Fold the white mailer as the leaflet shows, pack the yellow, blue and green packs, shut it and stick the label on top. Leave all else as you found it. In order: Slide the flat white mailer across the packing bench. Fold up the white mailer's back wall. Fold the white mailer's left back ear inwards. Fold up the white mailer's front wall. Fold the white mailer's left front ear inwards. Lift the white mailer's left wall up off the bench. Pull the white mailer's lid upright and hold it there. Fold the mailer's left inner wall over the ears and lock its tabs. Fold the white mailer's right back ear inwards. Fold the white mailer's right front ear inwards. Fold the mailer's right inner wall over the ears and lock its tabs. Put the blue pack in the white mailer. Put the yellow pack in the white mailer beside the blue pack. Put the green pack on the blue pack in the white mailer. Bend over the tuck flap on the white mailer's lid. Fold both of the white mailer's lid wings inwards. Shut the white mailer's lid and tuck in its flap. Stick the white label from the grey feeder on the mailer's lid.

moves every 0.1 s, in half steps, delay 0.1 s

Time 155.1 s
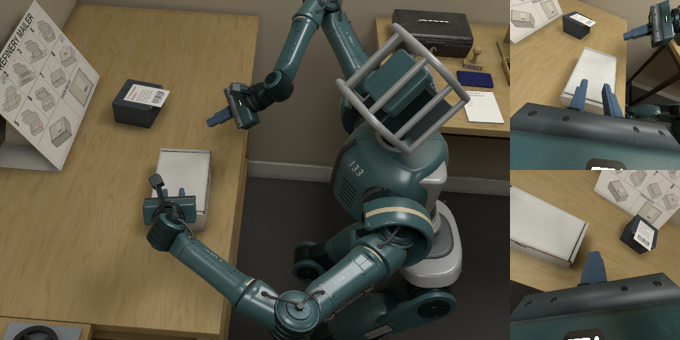C546 R476762551420561503463448577000e551708615 L462759485494548588600498508023e528747397

R465504565540498498500e491518509 L553476460476490500500
R464502556538498497500e484516502 L555476461477488498500
R463502549538500497500e478518499 L556478463477486498500
R464502543539500500500e475516493 L556476463478486501500
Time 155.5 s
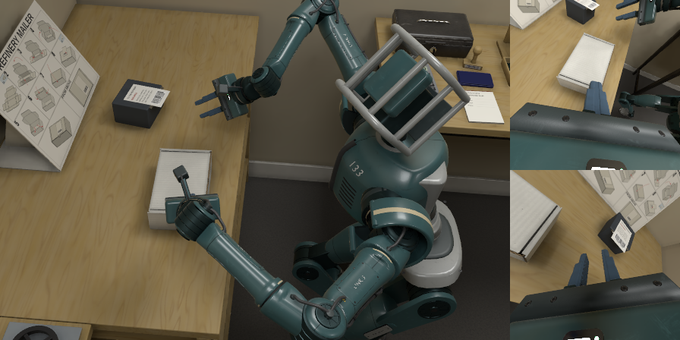C546 R469763565421559519461429558028e549713618 L473754476486562577599502517000e538741390

R465502539539498500500e476510490 L555478461478488501500
R463500538539498500500e475514491 L556476461477488498500
R464502537538500497500e474514489 L556476461477488498500
R464502537538500497500e475512487 L555476461477488498500
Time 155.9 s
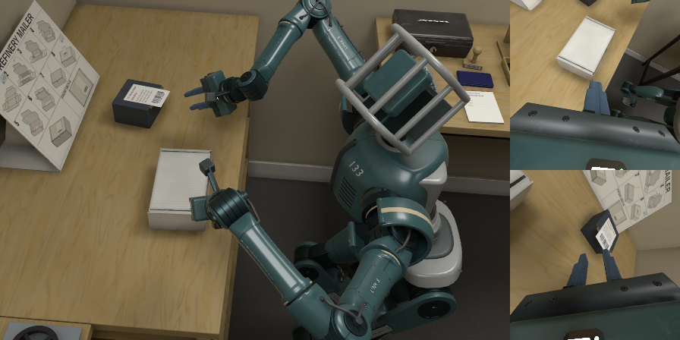C546 R460764575422550536460414532028e543716616 L486748467477575562596506527000e549736384

R466500533536498498500e476518494 L552476462478488499500
R480500522524498500500e485516500 L534484478487492501500
R491500509 L512496492
L501502498498500499500
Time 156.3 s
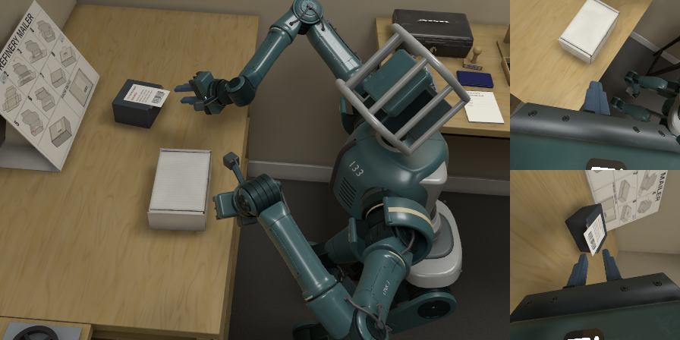C546 R454764581422543545458410513028e539719615 L495744461473582551594511533000e553735383

hold
R499504502499500502500
R490520509503500517500
R479538517508500532500
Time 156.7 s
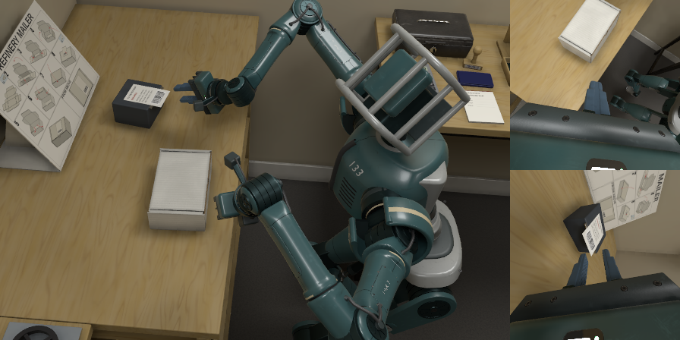C546 R454764581422542545459410513028e539719615 L495744461473582551594510533000e553735383

R476548520510498537500 L499500502
R473546521510496537500
R464536523507498529500
R452524529505498519500e477506477
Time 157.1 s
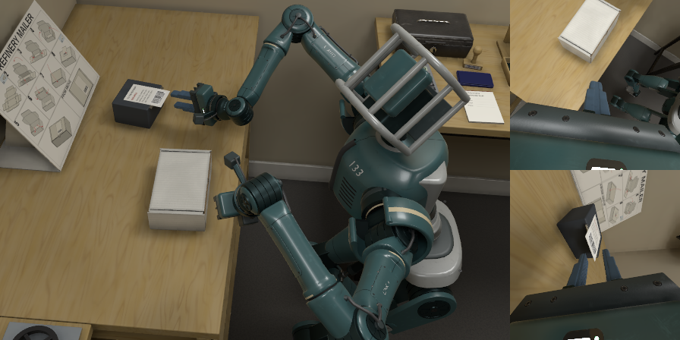C546 R449773585414519546482402507028e534727615 L495744461473582551594510533000e553735383

R454510526502498510500e485486474
R463498519e492490483
R482500512
R493500506
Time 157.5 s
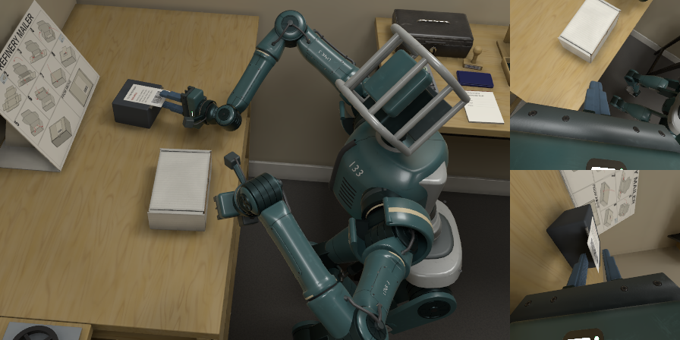C546 R440776590412510546491401505028e531728611 L495744461473582551594510533000e553735383

R500500500500500500500
R500500500500500500472
hold
hold
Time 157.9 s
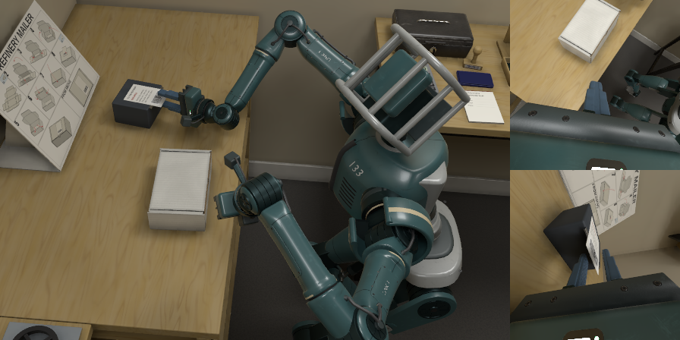C546 R440776591412510546491401505022e531728611 L495744461473582551594510533000e553735383

hold
hold
hold
hold
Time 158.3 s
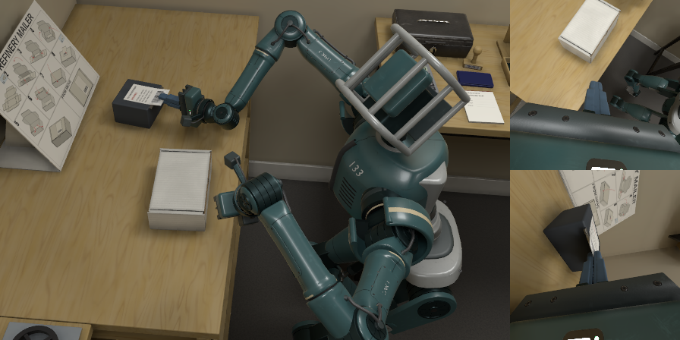C546 R440776591412510546491401504000e531728611 L495744461473582551594510533000e553735383

hold
hold
R517494497
R532486492
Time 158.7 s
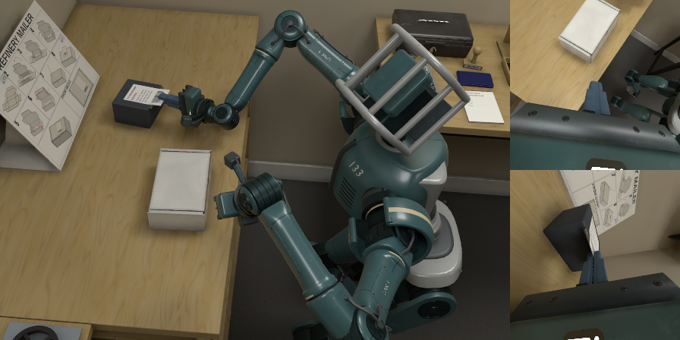C546 R440776591412510546491401504000e531728612 L495744461473582551594510533000e553735383

R547476488e522492520
R550470487e524500526
R551464490
R555454485
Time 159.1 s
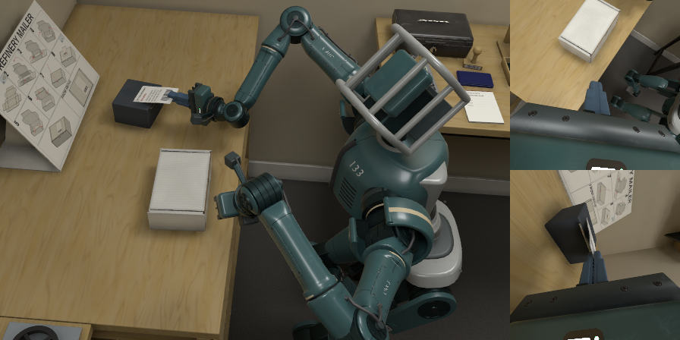C546 R449771588412511546490401505000e536726616 L495744461473582551594510533000e553735383

R557450475
R553452460500500500500 L495500502
R542458435501496498500 L473504517503502499500
R532464412501494498500 L450508530507504499500
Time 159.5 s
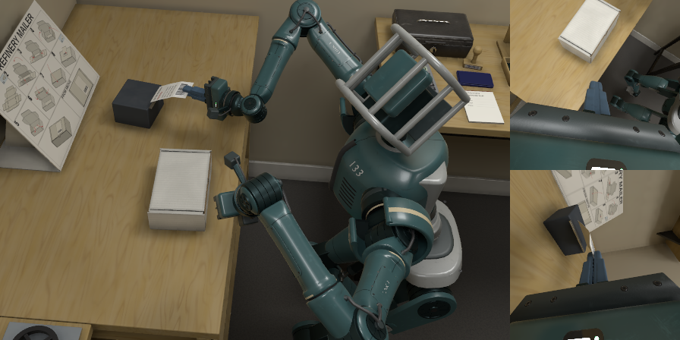C546 R459762583411511545491401505000e540722617 L494744461473582551594510533000e553735383

R526470398499494497500e468460433 L437512538508504497500
R522472396499494497500e470454419 L437510540508504497500
R522470396499494497500e475460419 L436508542509504500500
R524472397502494496500e475470423 L437510540509504500500
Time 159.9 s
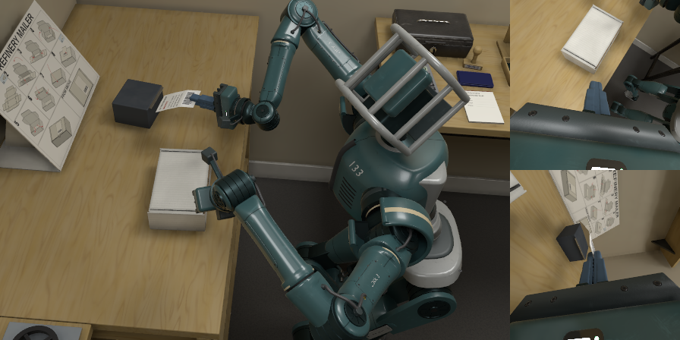C546 R465755563410512541489401505000e535714605 L483746469476580555595507531000e544732389

R524472397500492496500e478476425 L435510539509504500500
R523474394499492497500e485476421 L435508539509504500500
R522476396499492497500e495468412 L437510540509504500500
R525480395501492498500e510458404 L437510540509504500500
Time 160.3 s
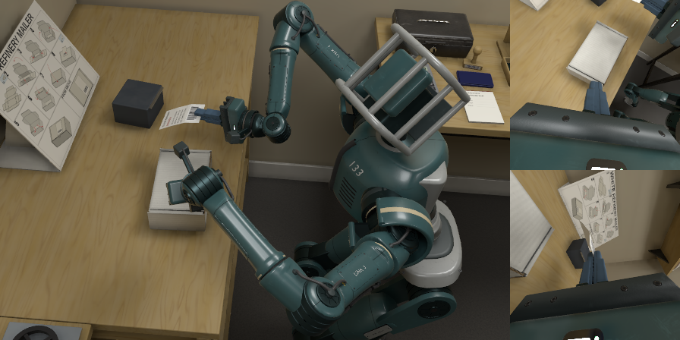C546 R471749538408515536486401504000e530707583 L467748478480576562596504527000e531732399

R527498400501492498500e504472406 L437508540507504499500
R526526407499490497500e502488407 L437508540507504499500
R521560428499490497500e496504415 L437510540509504500500
R520580450500492500500e486520428 L441510535509504500500
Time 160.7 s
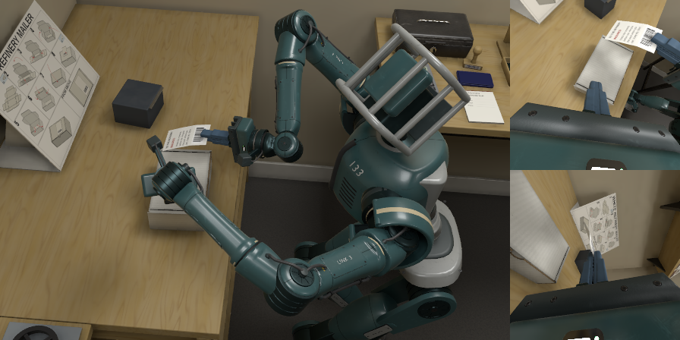C546 R476751518406517530484401503000e531703564 L454750487483573566597501524000e521733410

R510558476 L462506522
R503522493
hold
hold
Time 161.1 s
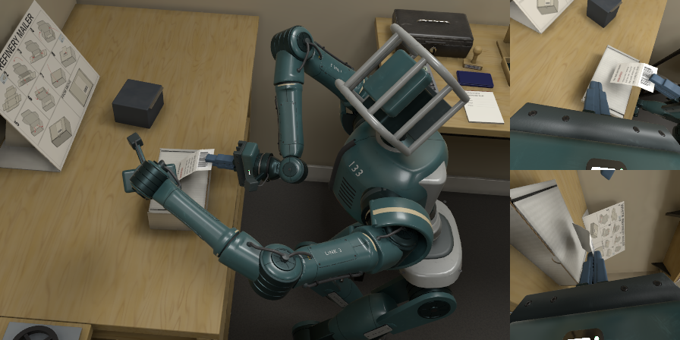C546 R478760513405516528484401503000e529706558 L447751491484571569597500522000e518734415

hold
hold
hold
R499498502
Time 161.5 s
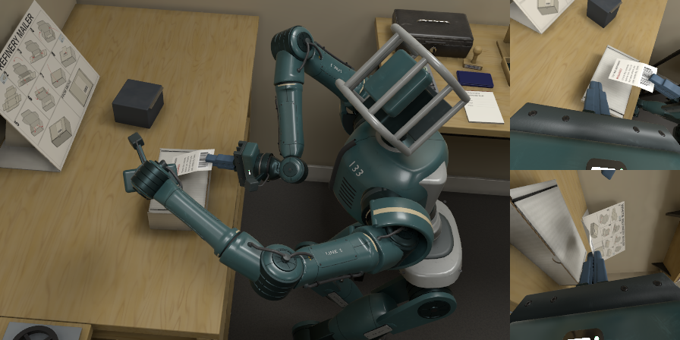C546 R478760513405517528484401503000e529706558 L448751490484571569597500523000e518734415

hold
hold
hold
R473522501500498489500 L501518527
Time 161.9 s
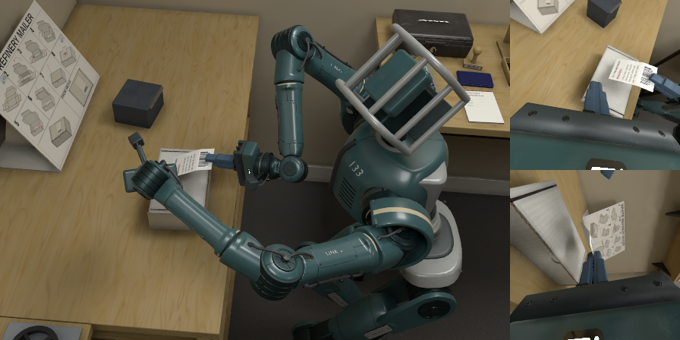C546 R478760513405517528484401503000e529706558 L448751490484571569597500523000e518734415

R451544502499496482500 L505536553500498500500
R455552502498498484500 L507546569
R478546499500498491500 L507544564
R496540498500498496500 L509542563500498500500
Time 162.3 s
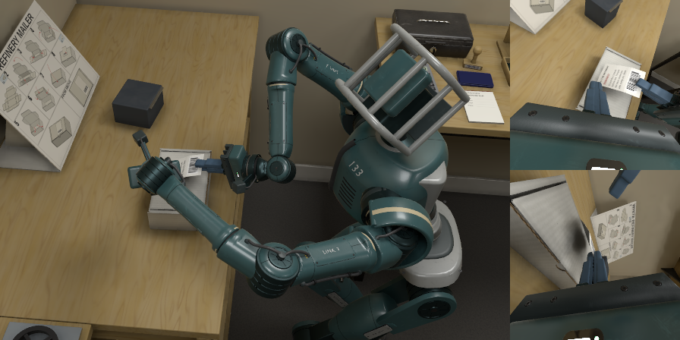C546 R471768514407526526474403503000e524711560 L449758501483571569597500523000e515736418

R504536502 L507544562
R504522500 L504552554
L502558540
L500552524
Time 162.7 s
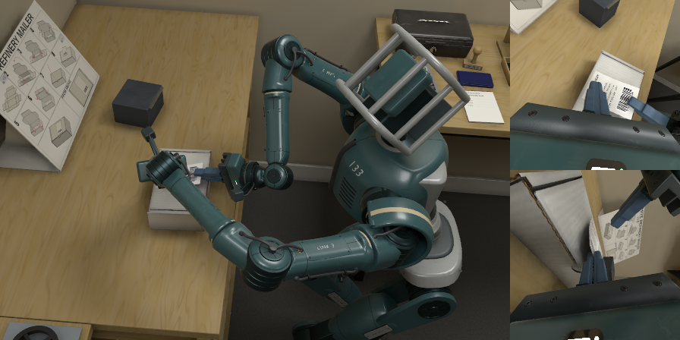C546 R471774514407527525473404503000e523713559 L450768513483571568597500524000e512740423

R500500500 L500538515
L501526507
L501518503
L501510498
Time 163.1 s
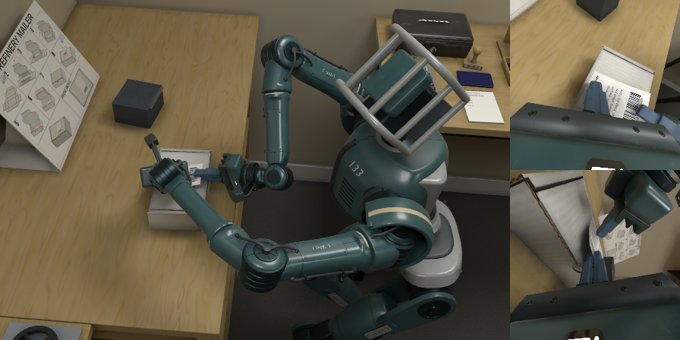C546 R471774514407527525473404503000e523713559 L450776516483571569597501524000e511743424

hold
hold
L498510499499500497500
hold
